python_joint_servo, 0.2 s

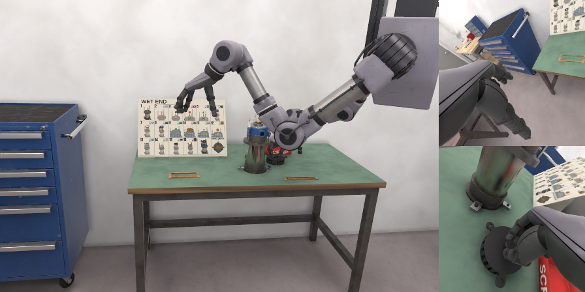R joints 24 30 50 60 -56 -60, 527 -489 44, 0 0 -100, 88 47 0, 16, tips 15 31 124, 22 62 125, 5 62 124, -12 41 58, -27 37 54. L joints 39 3 105 3 -107 1, 590 285 412, 0 0 -100, -100 0 0, 96, tips 15 12 123, 26 -105 124, 5 -106 125, -16 -106 122, -40 -102 103. Torso joints 518. Base. Camera 32 1279 653, 41 -86 -30, -90 -44 4
right.servo_j([0.417, 0.519, 0.871, 1.047, -0.972, -1.053])
right.gripper.move(0.016)
right.move_thumb(0.015, 0.031, 0.124)
right.move_index(0.022, 0.062, 0.125)
right.move_middle(0.005, 0.062, 0.124)
right.move_ring(-0.012, 0.041, 0.058)
right.move_little(-0.027, 0.037, 0.054)
left.servo_j([0.683, 0.050, 1.838, 0.053, -1.876, 0.014])
left.gripper.move(0.096)
left.move_thumb(0.015, 0.012, 0.123)
left.move_index(0.026, -0.105, 0.124)
left.move_middle(0.005, -0.106, 0.125)
left.move_ring(-0.016, -0.106, 0.122)
left.move_little(-0.040, -0.102, 0.103)
torso.move(0.518)
base.move(0.000, 0.000, 0.000)

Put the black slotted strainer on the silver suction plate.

right.servo_j([0.400, 0.528, 0.916, 1.041, -0.986, -1.021])
right.gripper.move(0.001)
right.move_thumb(0.018, 0.055, 0.115)
right.move_index(0.021, 0.049, 0.121)
right.move_middle(0.005, 0.051, 0.120)
right.move_ring(-0.011, 0.041, 0.056)
right.move_little(-0.027, 0.038, 0.052)
